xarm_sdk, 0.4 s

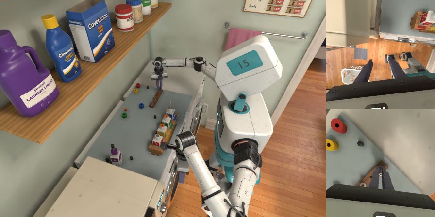R 528 -548 47, 0 0 -100, -93 -37 0, 10. L 326 278 239, 0 0 -100, 0 -100 0, 60. Base. Camera 354 735 1121, 8 -70 -71, -99 -10 -1
right.set_servo_cartesian([528.0, -547.6, 47.2, 179.9, -0.2, -68.4])
right.set_gripper_position(69)
left.set_servo_cartesian([326.4, 278.2, 238.7, 180.0, -0.1, 0.1])
left.set_gripper_position(397)
base.move(0.0, 0.0, 0.0)

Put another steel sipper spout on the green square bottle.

right.set_servo_cartesian([524.0, -528.5, 92.4, 179.9, -0.2, -64.8])
right.set_gripper_position(2)
left.set_servo_cartesian([326.2, 278.5, 238.7, 180.0, -0.1, 0.1])
